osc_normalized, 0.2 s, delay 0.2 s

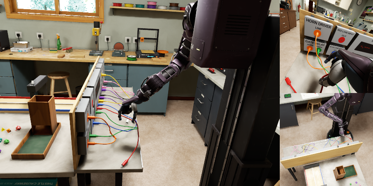R 332 -159 152, 14 35 -93, 93 -37 0, 29, tips 7 11 104, 17 68 106, 6 37 58, -8 35 51, -18 34 46. Base. Camera 355 652 611, -9 -92 -38, -100 7 6

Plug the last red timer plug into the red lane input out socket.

[0.001, -0.010, 0.053, 0.026, -0.012, 0.051, 0.17, 0.000, 0.000, 0.000, 0.000, 0.000, 0.000, 0.000, 0.000, 0.000, 0.000, 0.000, 0.000, 0.000, 0.000, 0.000, 0.000, 0.000, 0.000]
